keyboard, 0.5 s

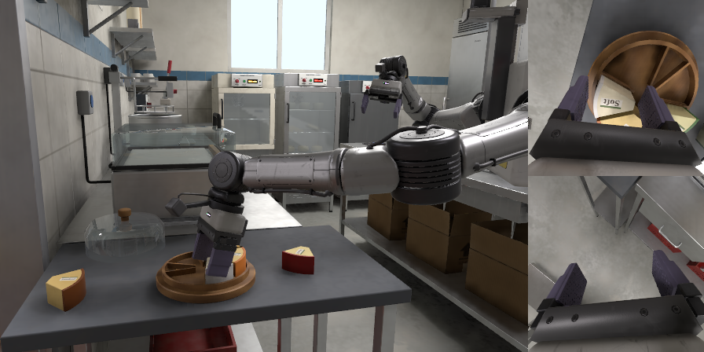R 381 43 1344, -34 82 -46, -89 -12 43, 94. L -98 305 710, -26 96 -13, -46 0 89, 72. Base. Camera 1249, 0 20 98, 100 -1 0

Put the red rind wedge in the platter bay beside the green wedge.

L> d15 r26 w9 e4
